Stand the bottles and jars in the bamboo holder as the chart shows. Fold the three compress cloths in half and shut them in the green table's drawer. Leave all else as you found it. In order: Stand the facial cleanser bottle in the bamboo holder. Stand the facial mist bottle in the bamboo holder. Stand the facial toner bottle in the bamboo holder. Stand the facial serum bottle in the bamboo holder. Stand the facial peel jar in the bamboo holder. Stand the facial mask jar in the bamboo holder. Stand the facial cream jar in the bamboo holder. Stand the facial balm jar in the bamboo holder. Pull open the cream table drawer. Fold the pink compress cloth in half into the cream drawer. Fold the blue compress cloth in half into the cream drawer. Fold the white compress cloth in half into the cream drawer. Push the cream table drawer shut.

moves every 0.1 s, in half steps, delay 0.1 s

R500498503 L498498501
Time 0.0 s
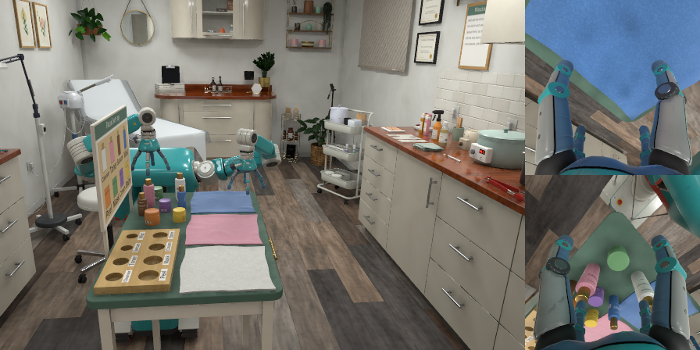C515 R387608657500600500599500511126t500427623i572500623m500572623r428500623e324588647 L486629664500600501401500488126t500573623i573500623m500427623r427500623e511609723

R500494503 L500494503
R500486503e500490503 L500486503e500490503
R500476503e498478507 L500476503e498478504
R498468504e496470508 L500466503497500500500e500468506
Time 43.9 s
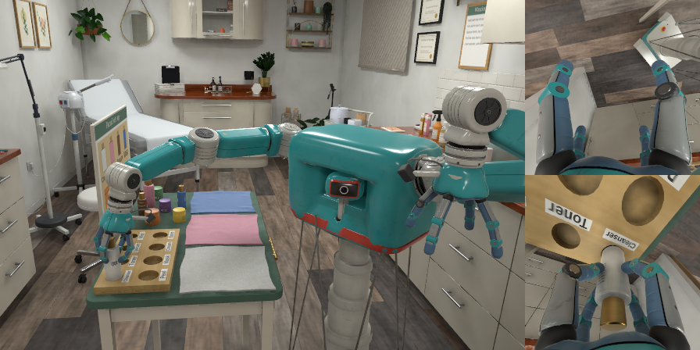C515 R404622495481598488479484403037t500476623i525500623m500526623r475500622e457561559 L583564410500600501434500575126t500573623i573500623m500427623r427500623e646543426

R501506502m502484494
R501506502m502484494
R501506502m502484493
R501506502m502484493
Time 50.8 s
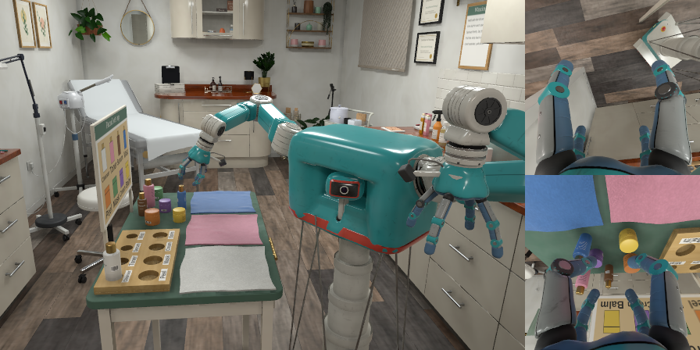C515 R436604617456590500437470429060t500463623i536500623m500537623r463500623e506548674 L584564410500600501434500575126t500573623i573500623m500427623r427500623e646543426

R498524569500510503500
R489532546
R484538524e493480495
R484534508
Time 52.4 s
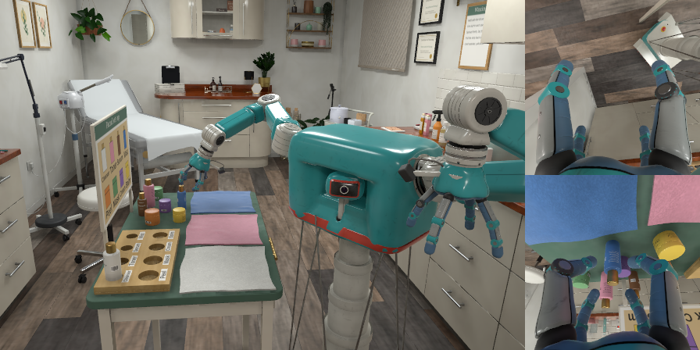C515 R432615631455589503433468433060t500463623i536500623m500537623r463500623e509546674 L584564410500600501434500575126t500573623i573500623m500427623r427500623e646543426

hold
R497506500
R492516499
R483528501
R478538502
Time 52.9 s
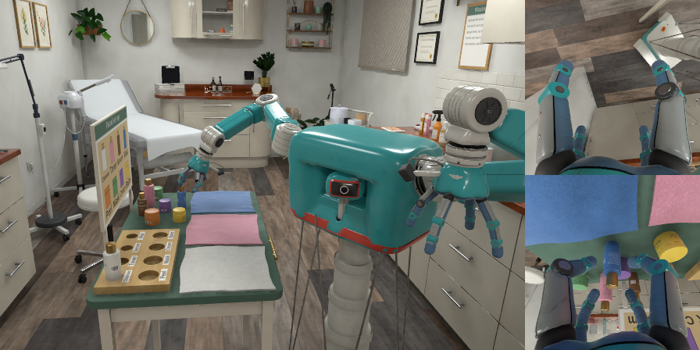C515 R430619631455589503433468433060t500463623i536500623m500537623r463500623e506545673 L584564410500600501434500575126t500573623i573500623m500427623r427500623e646543426

R476544502
R477542501e457488483
R483532501
R490520501
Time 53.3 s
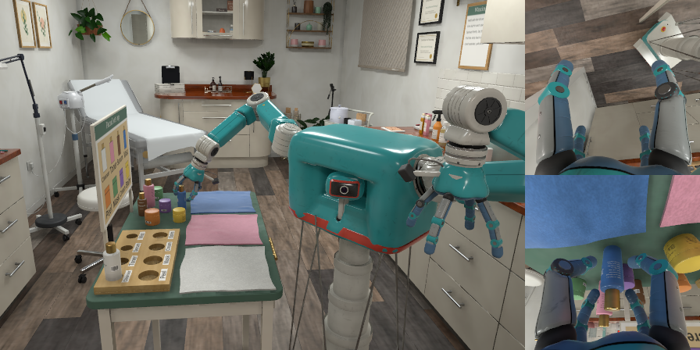C515 R426628631455589503433469433060t500463623i536500623m500537623r463500623e498544670 L583564410500600501434500575126t500573623i573500623m500427623r427500623e646543426

R496508501
hold
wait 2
Rt500504500i496500500m500496500r504500500
hold
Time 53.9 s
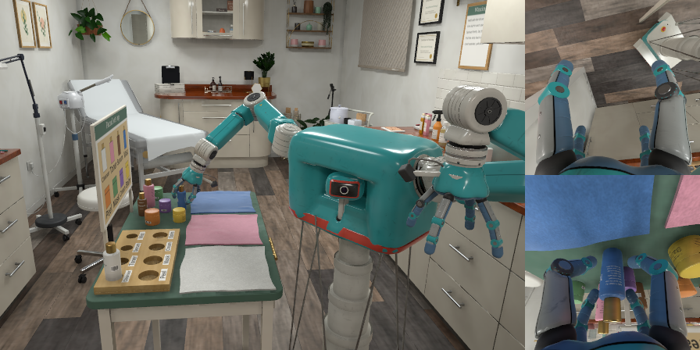C515 R425629631455589503433468433060t500463623i536500623m500537623r463500623e496544670 L584564410500600501434500575126t500573623i573500623m500427623r427500623e646543426

Rt500504500i496500500m500496500r504500500
Rt500504500i496500500m500496500r504500500
Rt500504500i496500500m500496500r504500500
Rt500504500i496500500m500496500r504500500
Rt500504500i496500500m500496500r504500500
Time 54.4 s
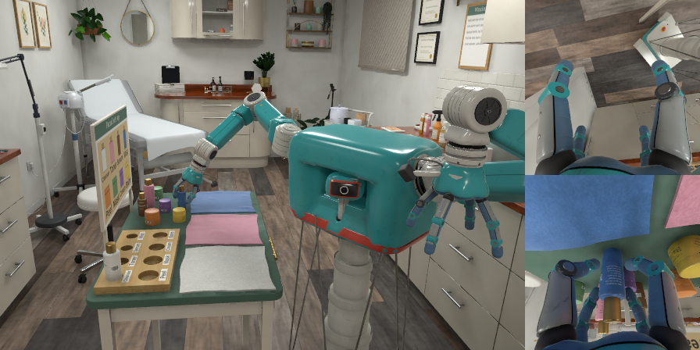C515 R425629631455589503433468433049t500469623i531500623m500531623r468500623e496544670 L584564410500600501434500575126t500573623i573500623m500427623r427500623e646543426

Rt500504500i496500500m500496500r504500500
Rt500504500i496500500m500496500r504500500
Rt500504500i496500500m500496500r504500500
Rt500504500i496500500m500496500r504500500
Rt500504500i496500500m500496500r504500500
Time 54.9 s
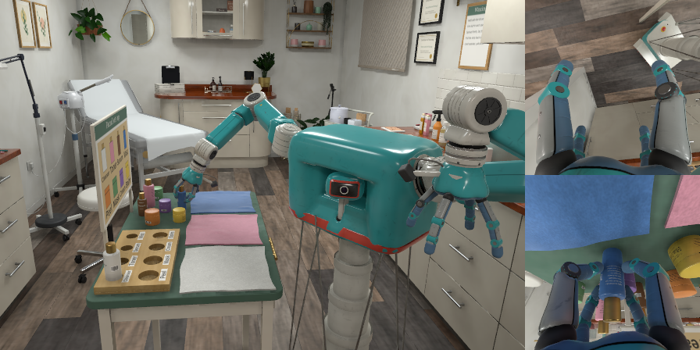C515 R425629631455589503433468433038t500475623i526500623m500526623r474500623e496544670 L584564410500600501434500575126t500573623i573500623m500427623r427500623e646543426

Rt500504500i496500500m500501500r499500500
Rt500504500i496500500
Rt500499500i496500500
Rt500501500i499500500m500499500r501500500
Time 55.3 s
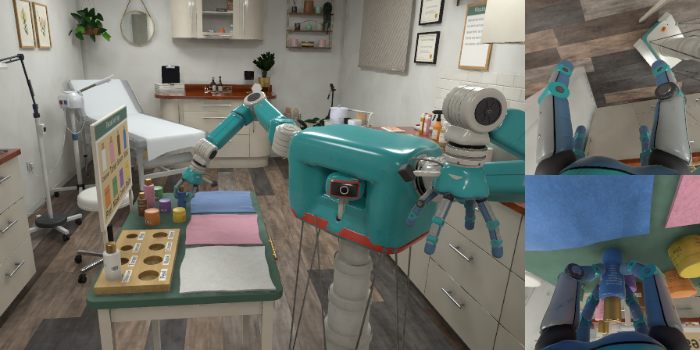C515 R425629631455589503433468433034t500478623i522500623m500526623r474500623e496544670 L584564410500600501434500575126t500573623i573500623m500427623r427500623e646543426

Rt500505498i494500498m500492498r508500498
Rt500509497i489500495m500487496r514500496
Rt500507497i490500495m500489496r511500496
R500498500t500507497i489500495m500489496r511500496
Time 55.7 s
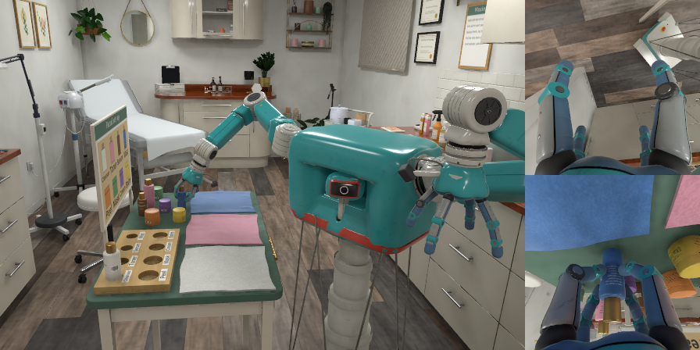C515 R425629631455589503433469433031t500480623i520500622m500524623r475500623e496544670 L584564410500600501434500575126t500573623i573500623m500427623r427500623e646543426

Ri490500496
hold
hold
hold
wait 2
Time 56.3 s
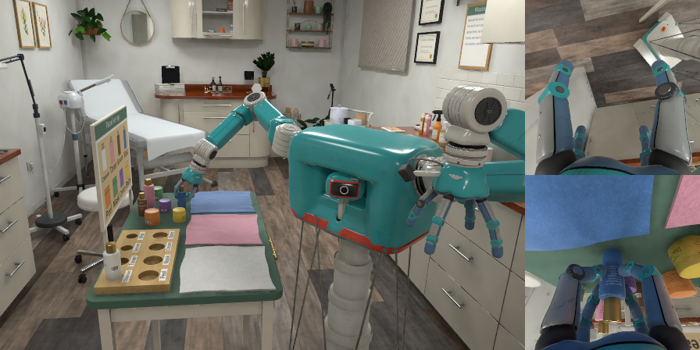C515 R425629631455589503433469433031t500480623i520500622m500524623r475500623e496544669 L584564410500600501434500575126t500573623i573500623m500427623r427500623e646543426

hold
hold
hold
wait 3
R500488500
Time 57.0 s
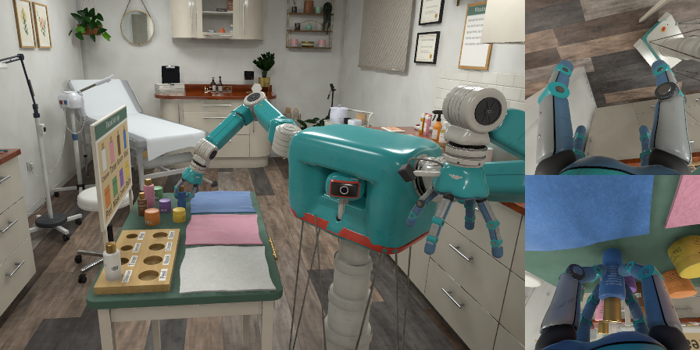C515 R425629631455589503433469433031t500480623i520500622m500524623r475500623e496544669 L584564410500600501434500575126t500573623i573500623m500427623r427500623e646543426

R500476500
R500462497
R499450493
R491444474500498500500t500508496i489500495m501487495r513500495
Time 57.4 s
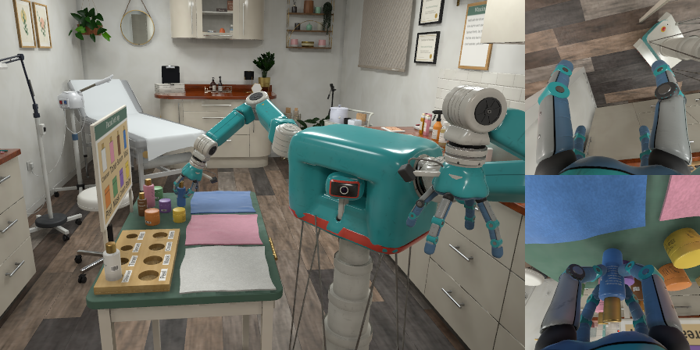C515 R425623631455589503433468433031t500480623i520500622m500524623r475500623e498543670 L584564410500600501434500575126t500573623i573500623m500427623r427500623e646543426

R483446454500496500500t500509496i487500494m501486494r515500494
R476456434500494500500t500510495i486500493m501484493r516500493
R473468424m501484493
R473478418500496500500m501485494
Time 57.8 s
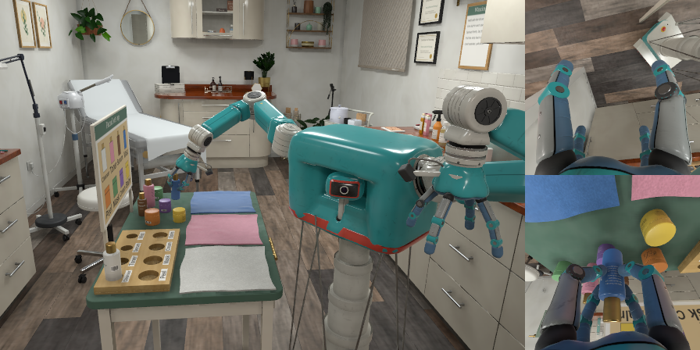C515 R421613620455589502435469431030t500480622i519500622m500524622r476500623e494542668 L584564410500600501434500575126t500573623i573500623m500427623r427500623e646543426

R475488414500494500500i486500494m501485494
R476496413500494500500
R478500411498494501500m501485494
R478502414498494501500m501485494
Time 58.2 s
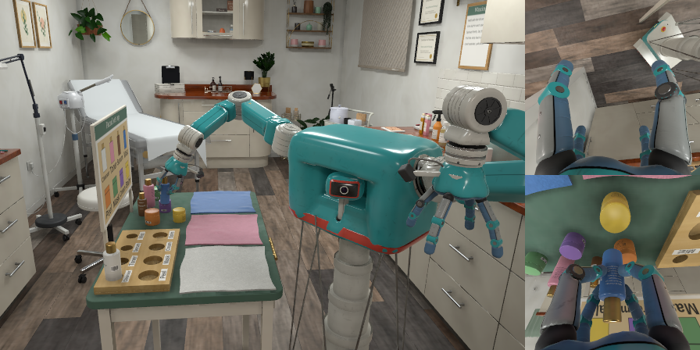C515 R414612599455589499438468428030t500480622i519500622m500524622r476500622e476542657 L583564410500600501434500575126t500573623i573500623m500427623r427500623e646543426

R479504413500494500500m501485494
R479504413500494500500m501485494
R478504411500494500500m501485494e444496427
R475504414498494501500m502485494
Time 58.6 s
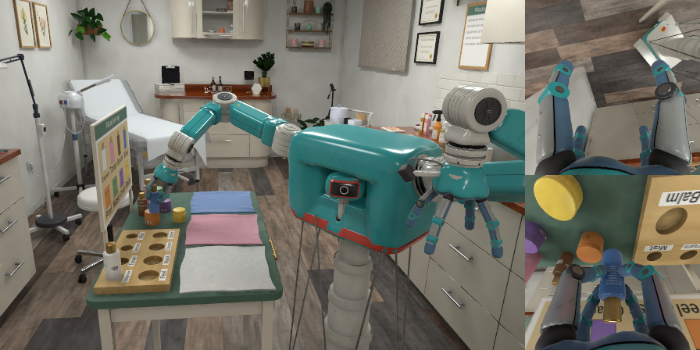C515 R410613582455589498441469426030t500480622i519500622m500524622r476500622e466542647 L583564410500600501434500575126t500573623i573500623m500427623r427500623e646543426

R471504415500494503500m502485494
R470512421500494500500m502485494
R468516425500494500500m502485494
R472520442m502485494
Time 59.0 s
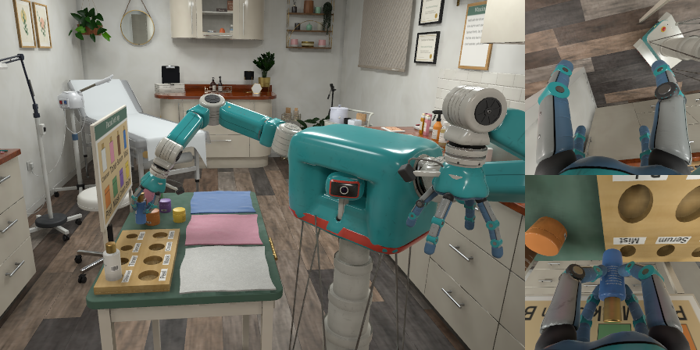C515 R402616562455589496445469423030t500480622i519500622m500524622r476500622e454543626 L583564410500600501434500575126t500573623i573500623m500427623r427500623e646543426

R478524461498496501500m502485494
R483522483m502485494
R489518496m502485494
R496510501500500500500m502484494
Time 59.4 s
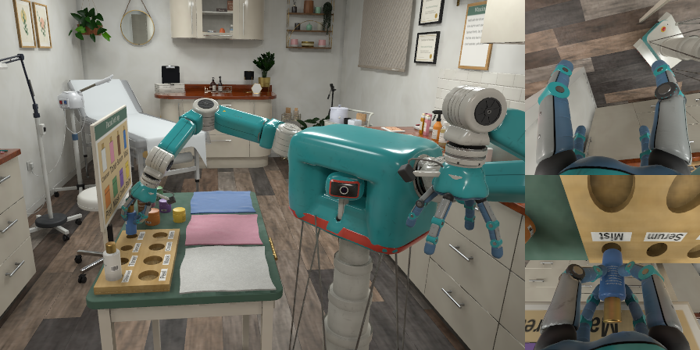C515 R398621557455589495446468422030t500480622i519500622m500524622r476500622e451546620 L583564410500600501434500575126t500573623i573500623m500427623r427500623e646543426

Rm502484494
Rm502485494
Rm502484494
Rm502484494
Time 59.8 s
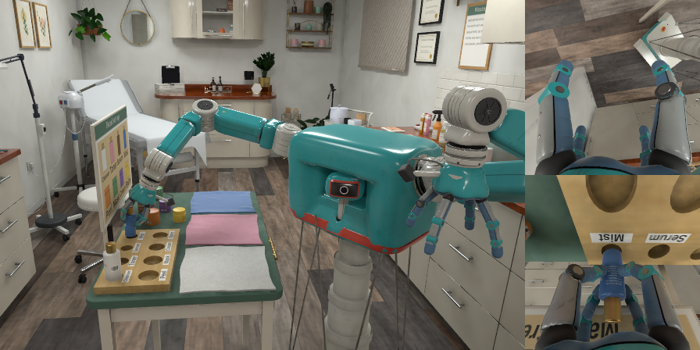C515 R398622557455589495446468422030t500480622i519500622m500524622r476500622e451547620 L583564410500600501434500575126t500573623i573500623m500427623r427500623e646543426

Rm502484494
Rm502484493
Rm502484493
Rm502484493
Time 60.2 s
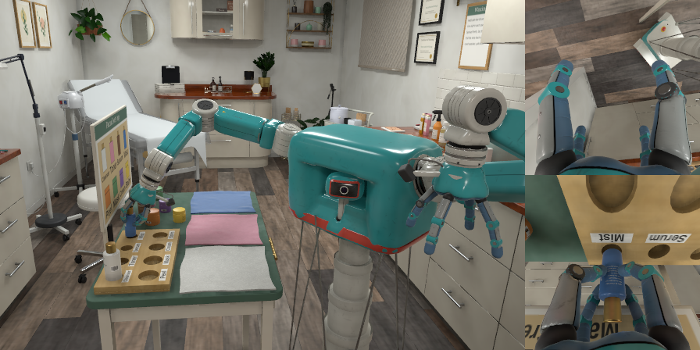C515 R398622557455589495446468422030t500480622i519500622m500524622r476500622e451547620 L583564410500600501434500575126t500573623i573500623m500427623r427500623e646543426

R498500501501500492500m502484493
R494504502501500483500m503485493
R496506501503500485500m503485493
R498506501m503485493
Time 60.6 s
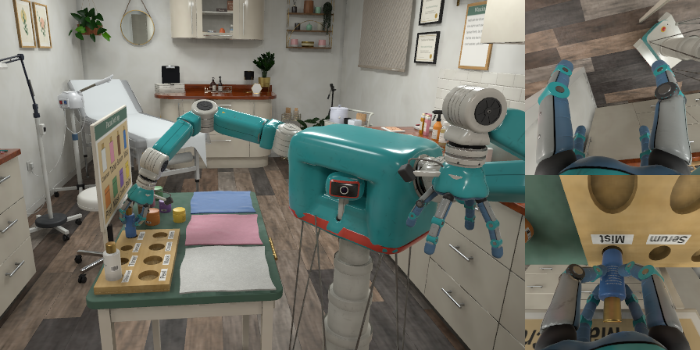C515 R397623557462592496444473422030t500480622i519500622m500524622r476500622e450547619 L583564410500600501434500575126t500573623i573500623m500427623r427500623e646543426

R500506500500500497500m503485494
R500506500m503485494
R500506500m503485494
R501506502m503484494
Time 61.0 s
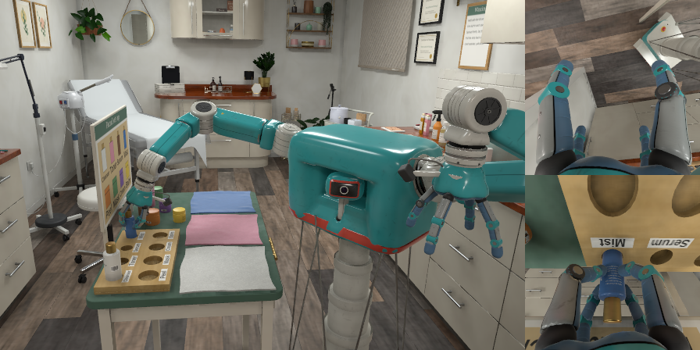C515 R397625557464593496443475422030t500480622i519500622m500524622r476500622e450548617 L583564410500600501434500575126t500573623i573500623m500427623r427500623e646543426

R501506502m503484494
R501506502m503484494
R501506502m503484493
R501506502m503484493
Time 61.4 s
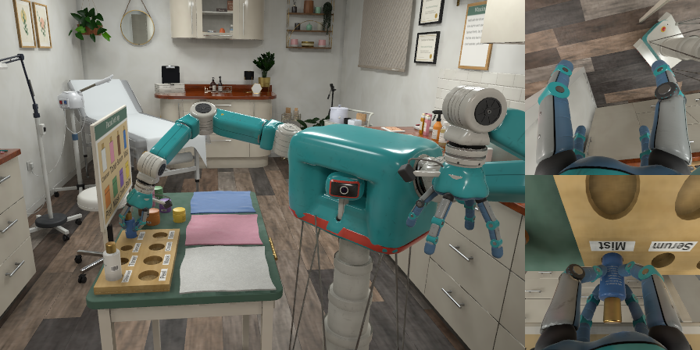C515 R397627557464593496443475422030t500480622i519500622m500524622r476500622e449549617 L583564410500600501434500575126t500573623i573500623m500427623r427500623e646543426

R501498502m503484493
Rm503485494
Rm503485494
Rm503485494
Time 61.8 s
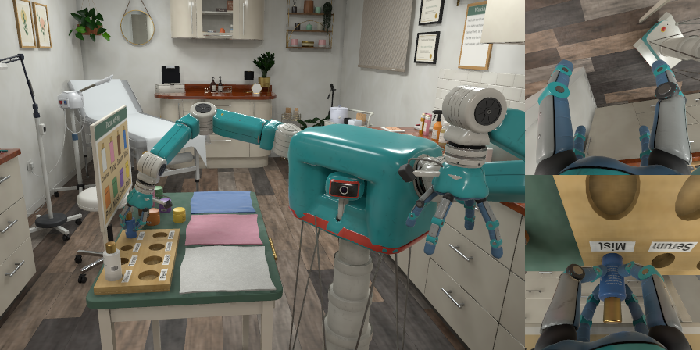C515 R397627557464593496443475422030t500480622i519500622m500524622r476500622e449549617 L583564410500600501434500575126t500573623i573500623m500427623r427500623e646543426

Rm503485494
R500498500m503485493
Rm503485493
R500498500500500503500m503485493
R501498502499500508500m503484493
R501498502498500510500m503484494
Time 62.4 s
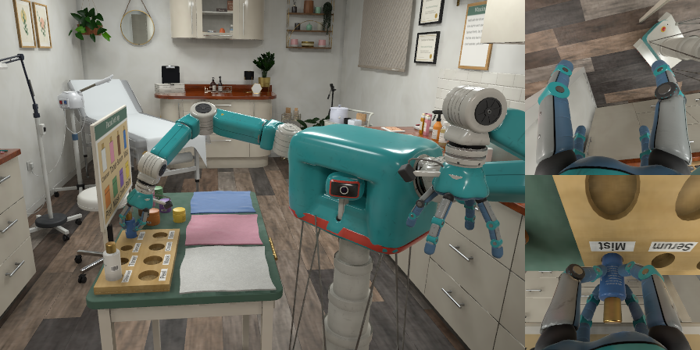C515 R397627557463593496443474422030t500480622i519500622m500524622r476500622e449549617 L584564410500600501434500575126t500573623i573500623m500427623r427500623e646543426

R501500502m503484494
R500502500m503484493r515500494
R498504501m503484493
R500498500m503484493
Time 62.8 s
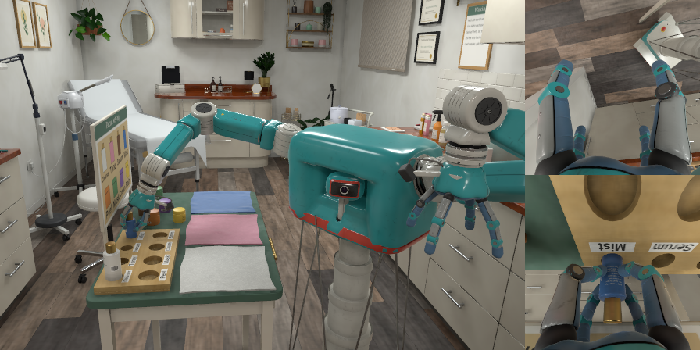C515 R398627557460591495444471422030t500480622i519500622m500524622r476500622e450549618 L584564410500600501434500575126t500573623i573500623m500427623r427500623e646543426

Rm503484493
Rt501509496m503484493
Rm503484493
R498498501i485500493m504484493
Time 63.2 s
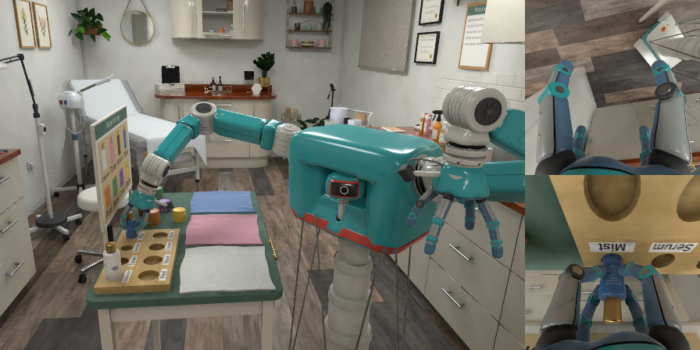C515 R398627557460591495444471422030t500480622i519500622m500524622r476500622e450549618 L584564410500600501434500575126t500573623i573500623m500427623r427500623e646543426

Rm504484493
Rt500508497i488500495m503487495r512500496
Rt500503499i495500498m501495498r505500498
Rt500499500i501500500m500501500r499500500
Rt500498500i502500500m500502500r498500500
Rt500497500i503500500m500503500r497500500
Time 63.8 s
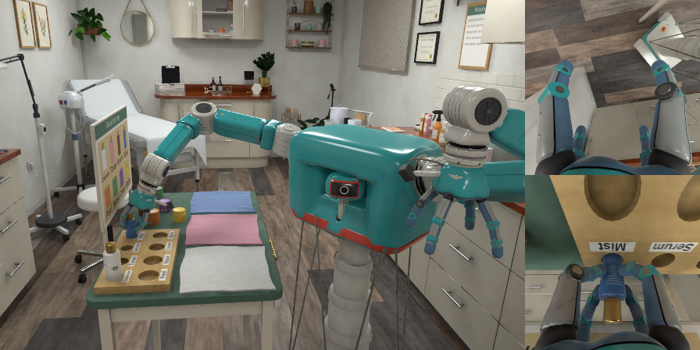C515 R398627557460591495444471422033t500479623i521500623m500526623r474500623e450549618 L584564410500600501434500575126t500573623i573500623m500427623r427500623e646543426

Rt500496500i504500500m500504500r496500500
Rt500486500i515500500m500511500r489500500
Ri515500500m500508500r492500500
Rt500491500i511500500
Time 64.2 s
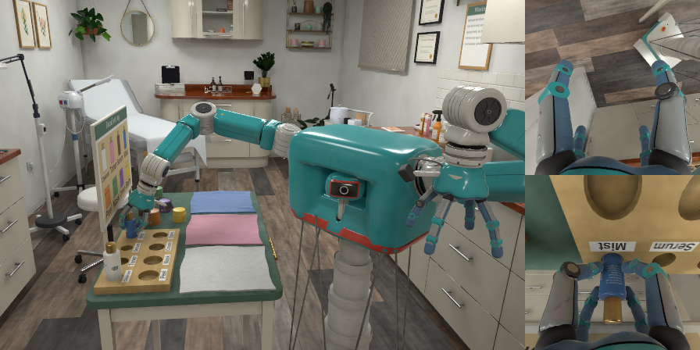C515 R397627557460591495444471422048t500470623i528500623m500531623r468500623e450549618 L583564410500600501434500575126t500573623i573500623m500427623r427500623e646543426

Ri504500500r498500500
hold
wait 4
R504490502
R510478502
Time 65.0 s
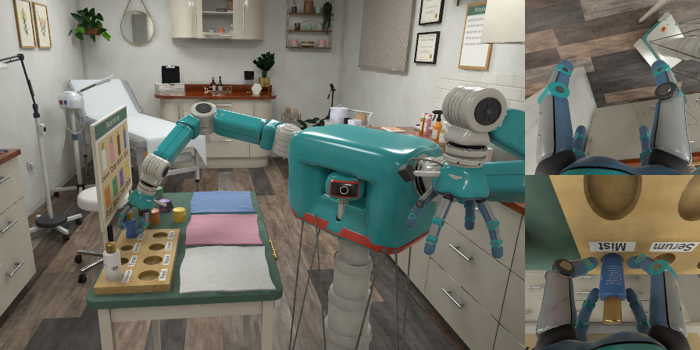C515 R397627557460591495444471422057t500465623i536500623m500535623r465500623e450549618 L583564410500600501434500575126t500573623i573500623m500427623r427500623e646543426

R515462503
R521450503
R524442504
R525444505
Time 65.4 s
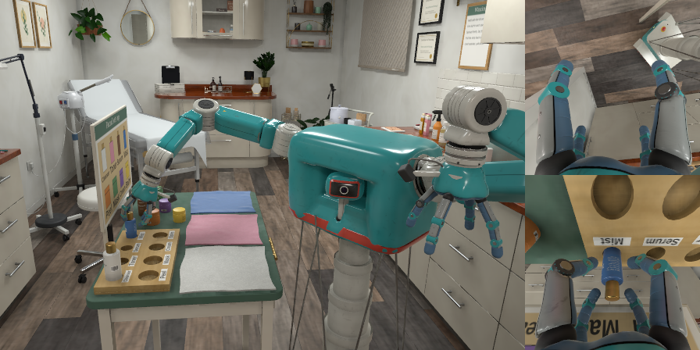C515 R401619558459591495444471422057t500465623i536500623m500535623r465500623e451546621 L583564410500600501434500575126t500573623i573500623m500427623r427500623e646543426

R519454505
R513468503
R507484502
R504494502
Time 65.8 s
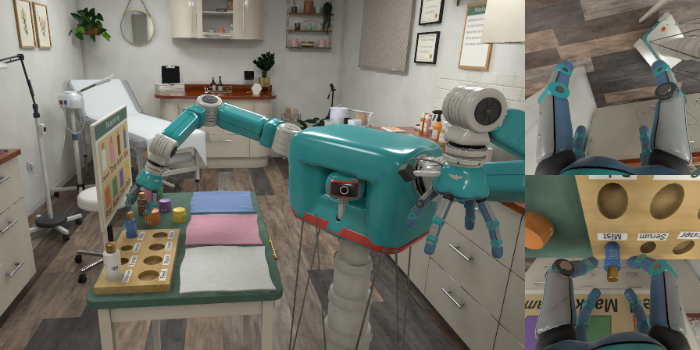C515 R404611558460591495444471422057t500465623i536500623m500535623r465500623e453543624 L583564410500600501434500575126t500573623i573500623m500427623r427500623e646543426

hold
hold
R504494507t500495500i505500500m500506500r494500500
R507492520500502500500
R512486537
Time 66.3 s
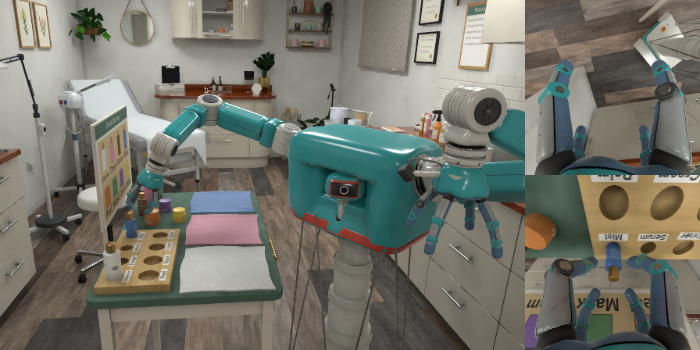C515 R405611559460591495444471422061t500463623i537500623m500537623r463500623e453542625 L583564410500600501434500575126t500573623i573500623m500427623r427500623e646543426

R517482551500504500500
R521476566500504500500
R525472576500504500500
R525472583500506500500
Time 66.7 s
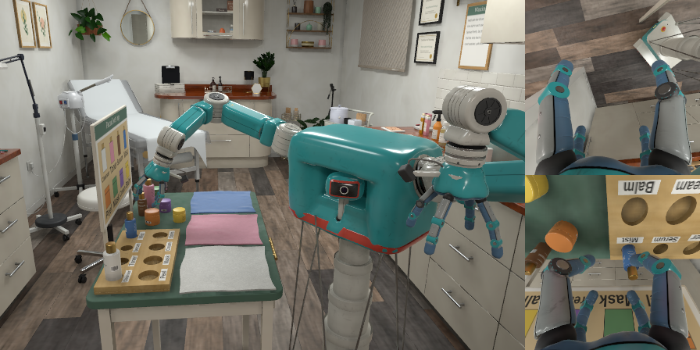C515 R409606573460591496442471424067t500460623i540500623m500541623r459500623e461541639 L583564410500600501434500575126t500573623i573500623m500427623r427500623e646543426

R522474586501506502500
R514480585501506502500
R505484584500504500500
R495490585500504500500
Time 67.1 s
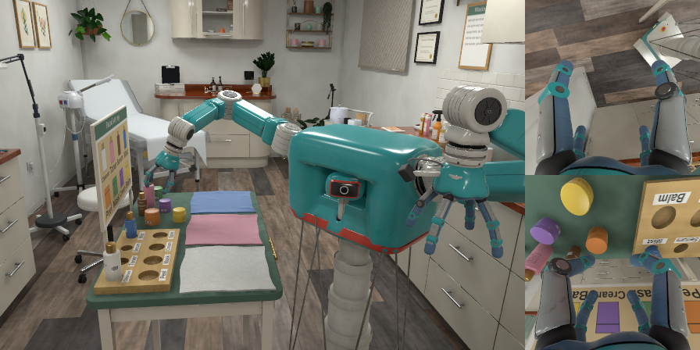C515 R413602591459591498439471426067t500460623i540500623m500541623r459500623e472541653 L583564410500600501434500575126t500573623i573500623m500427623r427500623e646543426

R487494587500506500500
R481498586500506500500
R478500586500506500500e537510532
R478502589500506500500
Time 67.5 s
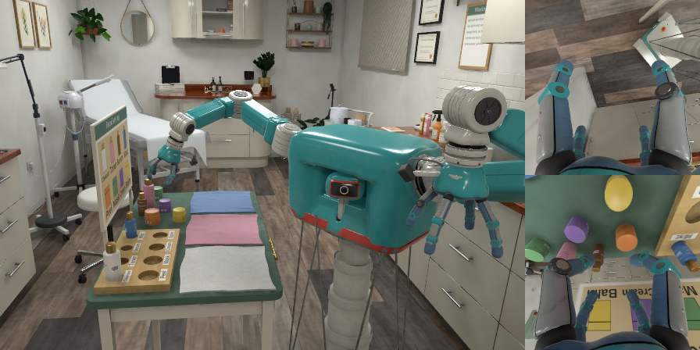C515 R410602607459591499437471428067t500460623i540500623m500541623r459500623e479541659 L583564410500600501434500575126t500573623i573500623m500427623r427500623e646543426

R478502586500506500500
R478504586501506502500
R476504580501504502500
R475512573500504500500
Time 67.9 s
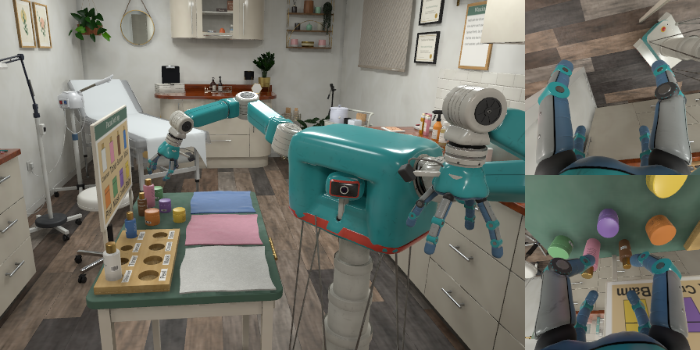C515 R405603626458591501434471431067t500460623i540500623m500541623r459500623e486543664 L584564410500600501434500575126t500573623i573500623m500427623r427500623e646543426

R473522562500504500500
R475532542
R477536522
R482532507
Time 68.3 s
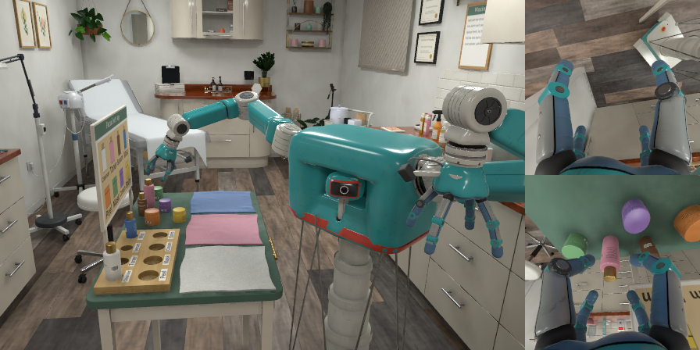C515 R400609637459591502432471432067t500460623i540500623m500541623r459500623e486543664 L584564410500600501434500575126t500573623i573500623m500427623r427500623e646543426

R488522502
R494510500
hold
hold
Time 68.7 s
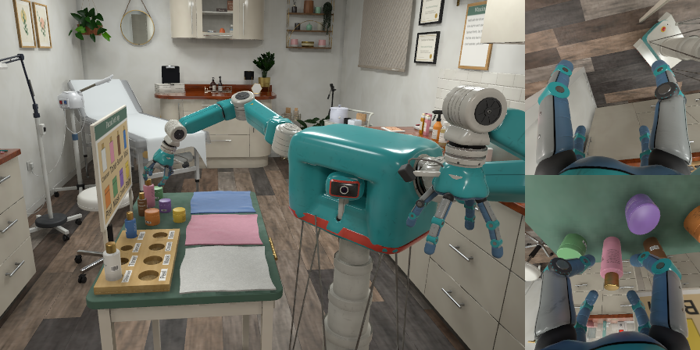C515 R397613638458591502432471432067t500460623i540500623m500541623r459500623e483543662 L584564410500600501434500575126t500573623i573500623m500427623r427500623e646543426

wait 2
R498506501
R494514502498498501500
R487528503500496500500
R481540503500492500500
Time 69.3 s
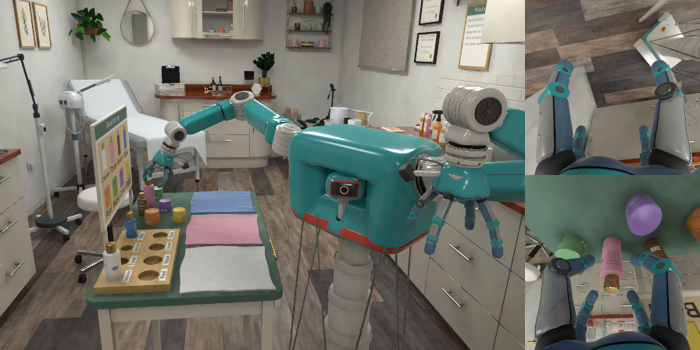C515 R397615638458591502433470432067t500460623i540500623m500541623r459500623e483543662 L584564410500600501434500575126t500573623i573500623m500427623r427500623e646543426

R478546502500490500500
R478544502500492500500
R484532503500494500500
R490520503
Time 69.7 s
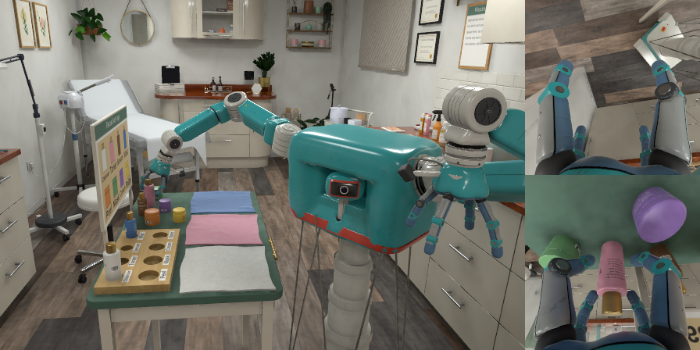C515 R392625638458591499437471428067t500460623i540500623m500541623r459500623e475544657 L583564410500600501434500575126t500573623i573500623m500427623r427500623e646543426

R497508503
hold
hold
hold
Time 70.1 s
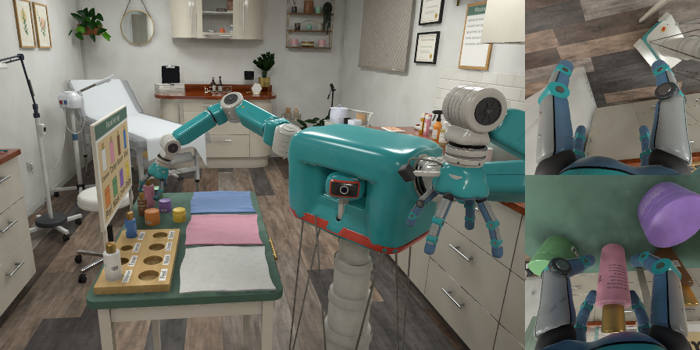C515 R391627639458591499438471427066t500460623i540500623m500540623r460500623e474544656 L584564410500600501434500575126t500573623i573500623m500427623r427500623e646543426

Rt500504500i496500500m500496500r504500500
Rr505500500
Rt500504500i496500500m500495500
Rt500504500i496500500m500496500r505500500
Rt500504500i496500500m500496500r505500500
Rt500504500i496500500m500496500
Rt500504500i496500500m500496500r504500500
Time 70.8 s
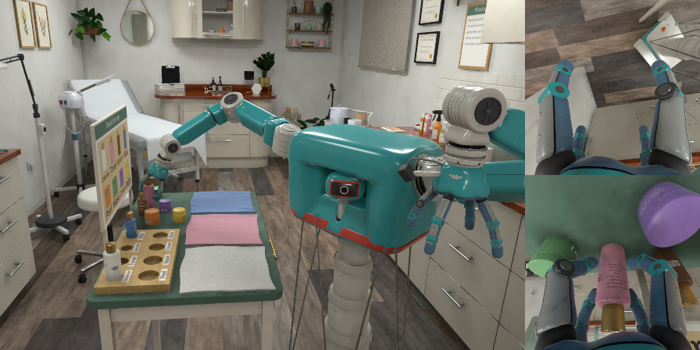C515 R391627639458591499438471427056t500466623i535500623m500535623r465500623e474544656 L583564410500600501434500575126t500573623i573500623m500427623r427500623e646543426

Rt500504500i496500500m500496500r504500500
Rt500504500i496500500m500496500r504500500
Rt500504500i496500500m500496500r504500500
Rt500504500i496500500m500496500r504500500
Rt500504500i496500500m500496500r504500500
Rt500504500i496500500m500501500r499500500
Rt500499500i496500500r499500500
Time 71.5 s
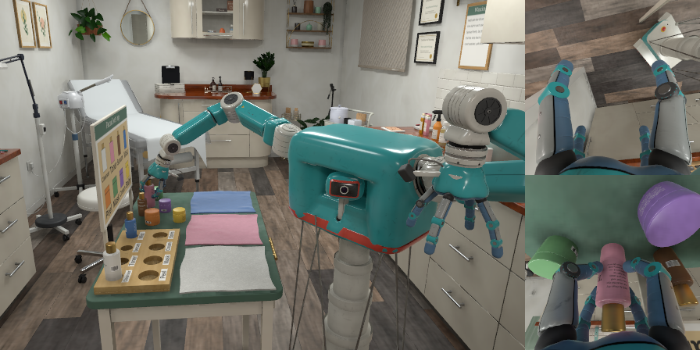C515 R391627639458591499438471427042t500474623i527500623m500530623r471500623e474544656 L584564410500600501434500575126t500573623i573500623m500427623r427500623e646543426

Rt500502499i497500499m500496499r504500499
Rt500506498i491500497m500489497r511500497
Rt500511496i485500494m500483494r517500494
Rt500511496i484500494m500483494r517500494
hold
Rr516500494
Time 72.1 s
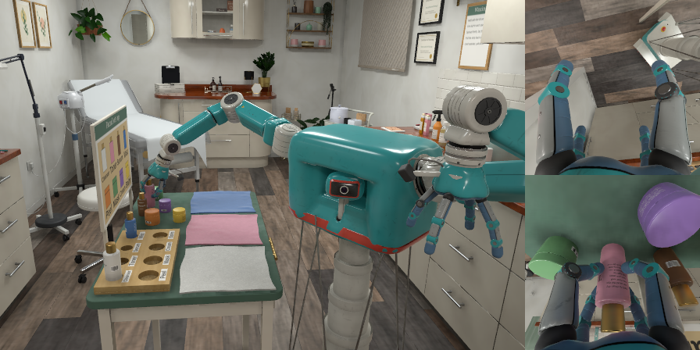C515 R391627639458591499438471427039t500476622i525500622m500528622r473500623e474544656 L584564410500600501434500575126t500573623i573500623m500427623r427500623e646543426

hold
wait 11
R501488502
R504478502
R510460499500498500500
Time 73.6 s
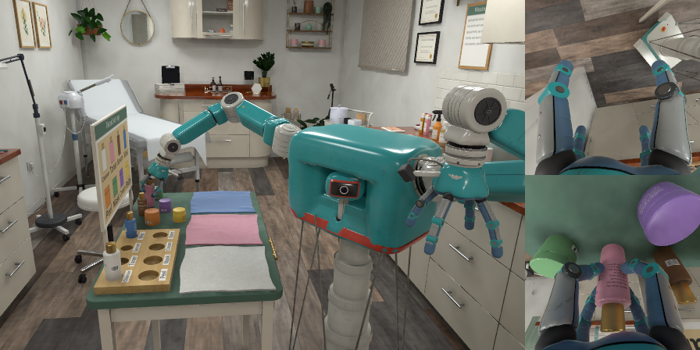C515 R391625639458591499438471427038t500476622i525500622m500527622r473500623e475544657 L583564410500600501434500575126t500573623i573500623m500427623r427500623e646543426

R517448496
R531440487i485499494m501485495r516499494e541502531
R546442474498498501500i485499494m501485495r516499494
R556450461i485499494m501485495r516499494
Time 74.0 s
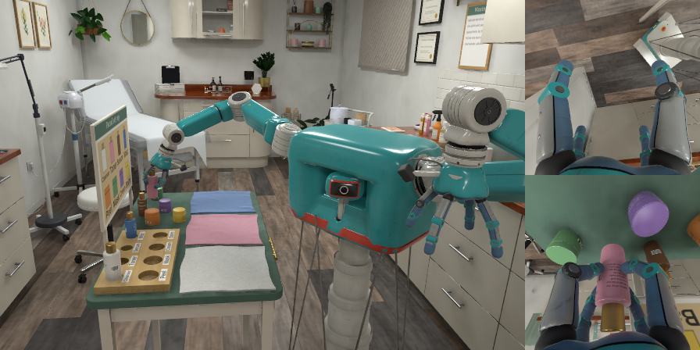C515 R397614636458591498439470427038t500476622i525500622m500527622r473500623e483544663 L583564410500600501434500575126t500573623i573500623m500427623r427500623e646543426

R561460451500496500500i485499494m501485495r516499494
R552470441i485499494m502485495r516499494
R542482431500496500500i485499494m502485495r516499494
R527492420i485499494m502485495r516499494
